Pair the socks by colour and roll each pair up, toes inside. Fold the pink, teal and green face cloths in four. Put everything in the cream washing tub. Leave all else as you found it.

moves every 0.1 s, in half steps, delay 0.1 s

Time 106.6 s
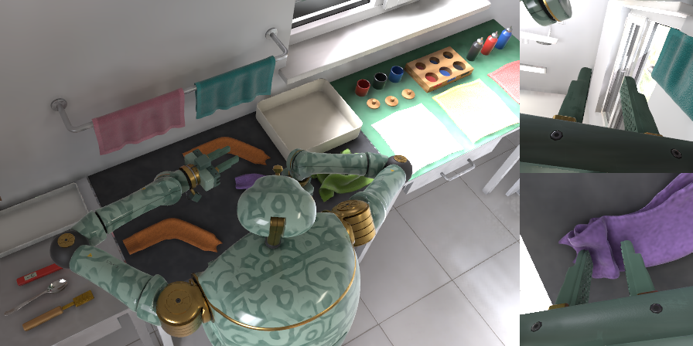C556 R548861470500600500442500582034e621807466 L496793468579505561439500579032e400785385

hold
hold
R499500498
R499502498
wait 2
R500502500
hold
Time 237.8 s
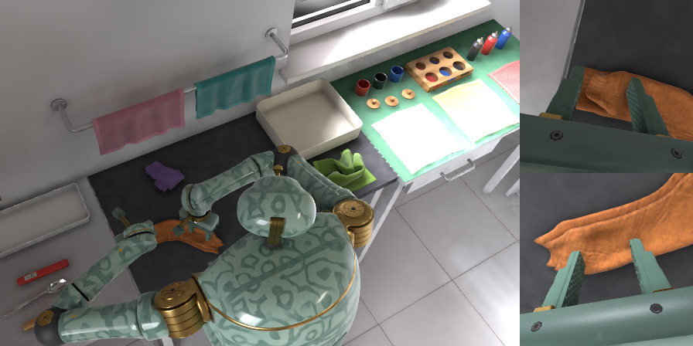C556 R471858435501600500411501545049e535805471 L419848429470582549585500552047e394805344

R473504513 L490464497
R484512508 L496472500
R493516503 L497480499
R498516501 L500486500
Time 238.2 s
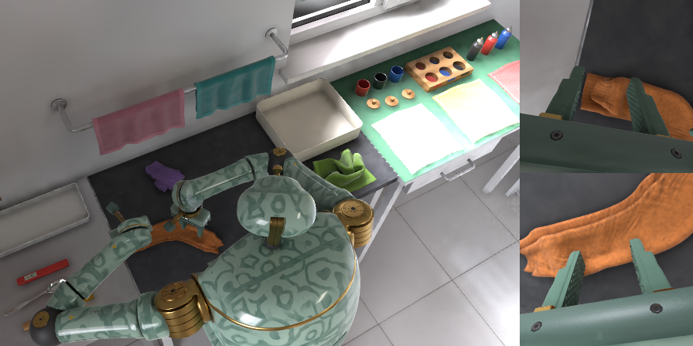C556 R466859438501600500410501545049e532806468 L417841429470582549585500552047e393801343

R500512500 L500490500
hold
R500502500500500500497
hold
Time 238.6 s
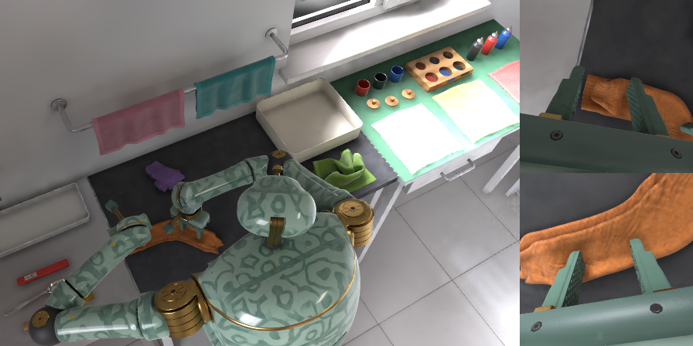C556 R465862438500600500411500545049e532808468 L417839429470582549585500552047e393800343

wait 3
R502500499
R502502499500500500503
R502506499
R500508500
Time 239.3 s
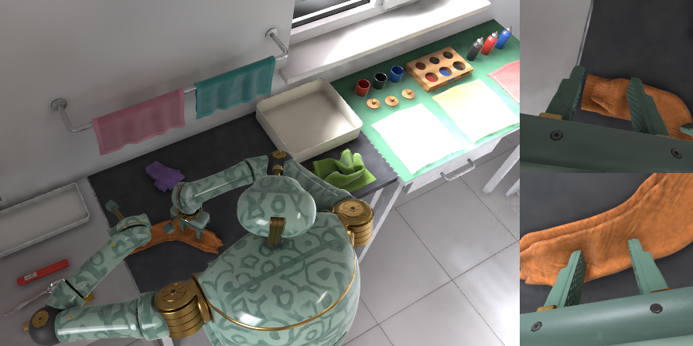C556 R465862438500600500410501545046e532808468 L417839429470582549585500552047e393800343

R500508500
R502506499500500500503
R500506500500500500493
R498506501
